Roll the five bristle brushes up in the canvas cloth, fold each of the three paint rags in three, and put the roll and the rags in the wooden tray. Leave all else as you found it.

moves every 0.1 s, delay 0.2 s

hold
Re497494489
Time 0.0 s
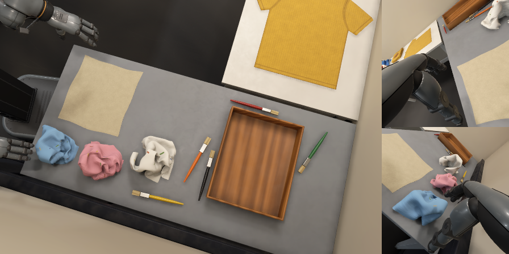C578 R344750283501600500599499489096t517487622i529606624m506607625r482607621e232716295 L397738381499600500401499512096t517513622i529394623m506393625r482393621e305731424

Re494485471
Re494477461
R500500498500500500500
hold
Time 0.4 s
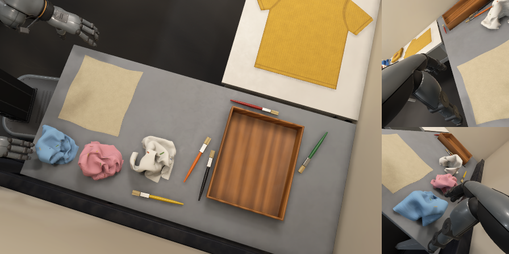C578 R344749284501600500599499488096t517487622i529606623m506607625r482607621e231714290 L398738382499600499401499512096t517513622i529394623m506393625r482393621e305731424

hold
hold
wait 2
Re501504509
Re503509519
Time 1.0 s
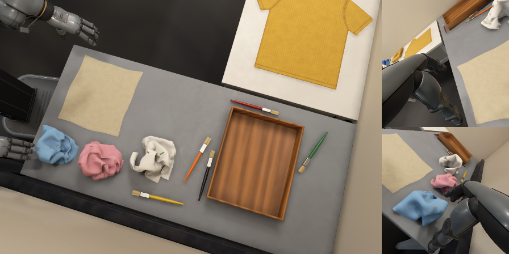C578 R344749284501600500599499488096t517487622i529606623m506607625r482607621e231714290 L397738382499600500401499512096t517513622i529394623m506393625r482393621e305731424

Re505511523
hold
Re502504507
hold
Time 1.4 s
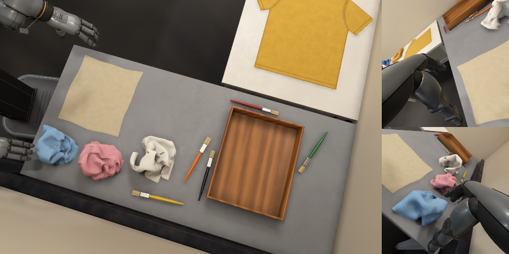C578 R344750283501600501599499488096t517487622i529606623m506607625r482607621e232717297 L397738381499600500401499512096t517513622i529394623m506393625r482393621e305731424

R499500499
hold
hold
hold
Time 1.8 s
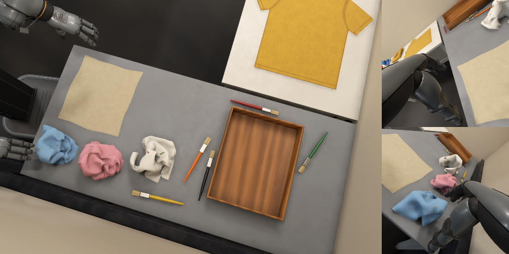C578 R344750283501600500599499488096t517487622i529606623m506607625r482607621e233718298 L397738381499600500401499512096t517513622i529394623m506393625r482393621e305731424

B500500504
B500500510
B500500518
B500500525
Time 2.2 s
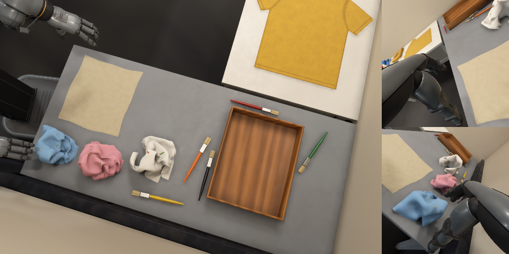C578 R344749284501600500599499489096t517487622i529606623m506607625r482607621e233718298 L397738382499600500401499511096t517513622i529394623m506393625r482393621e305731424

R501500501 B500500530
L500500501 B500500535
L500500501 B500500540
B500500546
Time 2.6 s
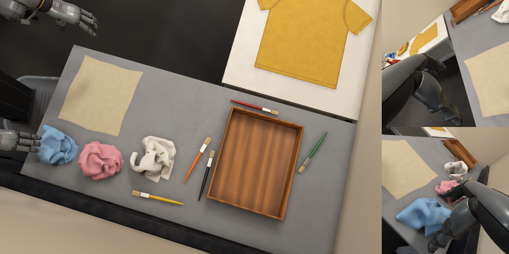C578 R351750290501600500600499497096t517487622i529606623m506607625r482607621e238718296 L396738392499600500400499503096t517513622i529394623m506393625r482393621e301731427

B500500551
R500500501 B500500556
L500500501 B500500560
B500500564
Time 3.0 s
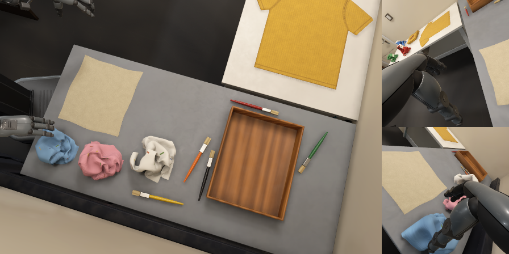C578 R361750304501600500599499511096t517487622i529606623m506607625r482607621e248718293 L391738411499600500401499489096t517513622i529394623m506393625r482393621e293731432

B500500568
L499500500 B500500572
R500499501 B500500575
B500500578
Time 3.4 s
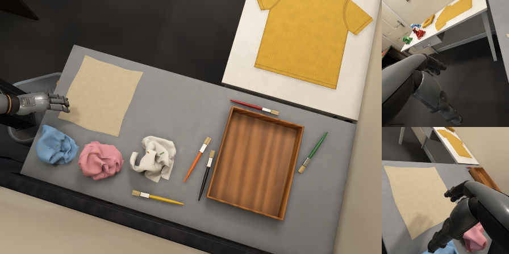C578 R373750324501600501595499531096t517487622i529606623m506607625r482607621e263718292 L380738436499600499405499469096t517513622i529394623m506393625r482393621e280731436

B500500581
B500500582
B500500584
B500500585
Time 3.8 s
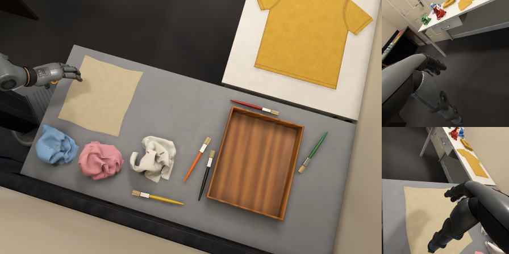C578 R380749351501600501585499552096t517487622i529606623m506607625r482607621e282718294 L361738461500600499415499448096t517513622i529394623m506393625r482393621e264731438

B500500585
B500500585
R500500500 B500500585
B500500584
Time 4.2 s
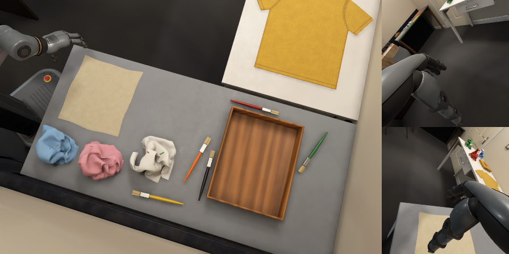C578 R382749378500600501571499570096t517487622i529606623m506607625r482607621e300718300 L339738481500600499429499430096t517513622i529394623m506393625r482393621e247731435

B500500583
B500500582
B500500578
B500500576
